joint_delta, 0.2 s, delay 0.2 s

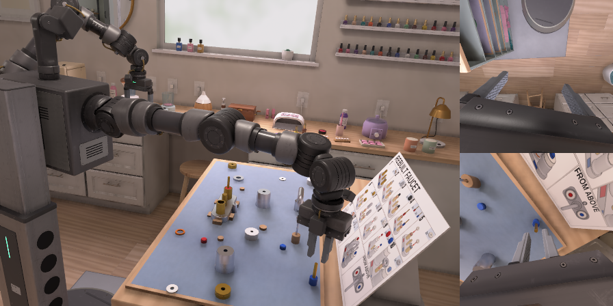R joints 21 101 -104 20 -35 78 -116, -5 -933 99, 0 0 -100, -20 -98 0, 24. L joints 147 -10 -132 99 -28 48 -156, 456 -20 219, 0 0 -100, 0 100 0, 110. Torso joints 707. Base. Camera -749 -1034 619, 84 40 -36, 44 -89 6

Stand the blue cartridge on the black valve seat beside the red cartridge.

R528493480504504486504500 L500499500499500500500500 B500500500
